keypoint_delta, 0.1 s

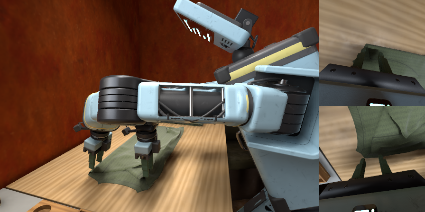R -39 362 591, 3 100 6, 25 -7 97, 38. L -249 374 661, -23 96 13, 31 -6 95, 38. Base. Camera 427, 0 21 98, 100 -1 0

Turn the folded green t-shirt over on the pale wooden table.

R498503491497500501501500500 L498504504497500500498500500 B500500500
